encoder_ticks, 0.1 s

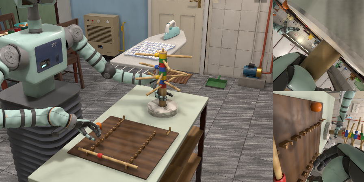R joints 33 68 -56 119 41 -24 -26, 458 -180 920, 76 2 -65, -3 100 0, 22, tips 12 22 104, 18 57 105, 4 56 105. L joints 28 24 18 53 132 -87 -161, 596 317 918, 96 -27 0, 27 96 0, 36, tips 13 -15 105, 18 -64 105, 4 -64 105. Torso joints 306. Base. Camera 1141 -1078 1657, -42 80 -42, 89 46 -2
2429,2823,1408,3405,2511,1780,1752,22,12,22,104,18,57,105,4,56,105,2371,2317,2255,2650,3547,1057,218,36,13,-15,105,18,-64,105,4,-64,105,306,0,0,2048

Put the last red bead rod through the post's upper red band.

2408,2838,1401,3376,2505,1819,1741,22,12,22,104,18,57,105,4,56,105,2372,2317,2255,2648,3547,1057,217,36,13,-14,104,18,-63,105,4,-64,104,306,0,0,2048
